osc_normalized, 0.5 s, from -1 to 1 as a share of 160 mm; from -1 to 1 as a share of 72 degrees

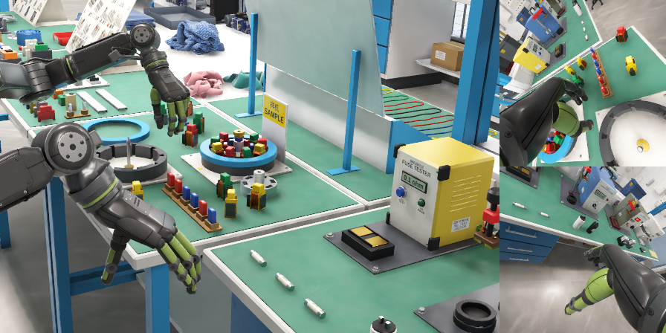R 382 -400 192, 1 0 -100, 99 -16 0, 96, tips 15 -12 123, 21 106 124, 4 106 125, -13 107 122, -28 104 102. L 471 394 134, 0 1 -100, -53 85 1, 39, tips 15 -20 125, 24 -74 126, 6 -74 125, -10 -41 62, -22 -39 57. Base. Camera 335 -1310 733, 18 91 -38, 98 -18 3

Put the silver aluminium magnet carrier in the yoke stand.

[0.002, -0.002, -0.001, 0.000, 0.000, 0.000, -1.00, 0.000, 0.000, 0.000, 0.000, 0.000, 0.000, 0.000, 0.000, 0.000, 0.000, 0.000, 0.000, 0.000, 0.000, 0.000, 0.594, -0.330, -0.118, -0.004, -0.003, 0.193, 0.13, 0.000, 0.000, 0.000, 0.000, 0.000, 0.000, 0.000, 0.000, 0.000, 0.000, 0.002, 0.023, -0.002, 0.001, 0.009, 0.000, 0.000, 0.000]
